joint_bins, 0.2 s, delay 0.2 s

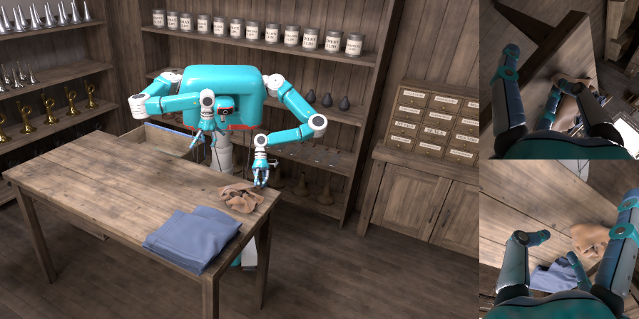R joints 83 38 -62 113 93 -98 51, 369 -82 1026, -1 0 -100, 77 64 0, 40, tips 0 -27 123, 96 0 109, 0 27 123, -97 0 108. L joints 53 47 -83 123 -164 79 159, 428 167 823, 62 -4 -78, 38 89 26, 0, tips 0 6 125, 75 0 122, 0 -4 127, -75 0 122. Torso joints 463. Base. Camera 1809 -87 1774, -86 9 -50, 9 100 3

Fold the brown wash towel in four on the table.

124 132 131 127 130 131 125 81 128 128 128 128 128 128 128 128 128 128 128 128 131 130 132 134 134 133 126 0 128 128 128 128 128 128 128 128 128 128 128 128 128 128 128 128
